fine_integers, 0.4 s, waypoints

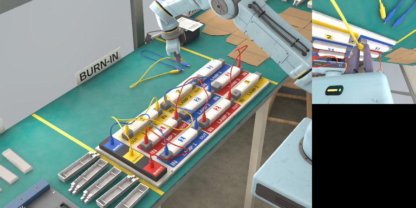R 665 -81 909, -18 -13 -97, 60 -80 0, 10. Base. Camera -181 1002 1750, 53 -59 -61, -77 -64 -4
66462,-8065,90905,28969,9693,-3358,1035,0,0,0

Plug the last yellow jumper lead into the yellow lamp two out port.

64377,-8702,94816,29462,12655,2388,33,-3,4,0
